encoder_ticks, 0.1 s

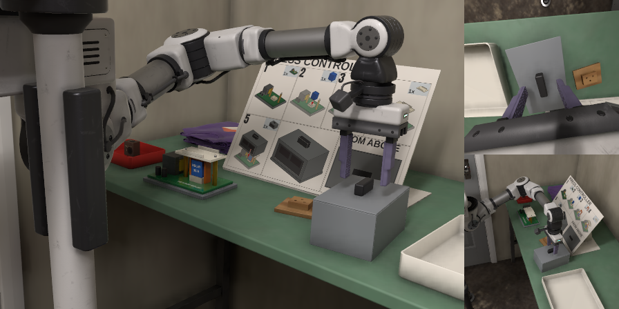R joints -16 104 78 105 74 97 86, 605 -297 113, 0 -1 -100, -3 100 -1, 59. Torso joints 504. Base. Camera -272 -638 394, 79 55 -27, 58 -81 4
1868,3228,2932,3248,2886,3154,3025,59,504,0,0,2048

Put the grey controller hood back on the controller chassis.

1866,3217,2946,3259,2900,3141,3021,35,504,0,0,2048
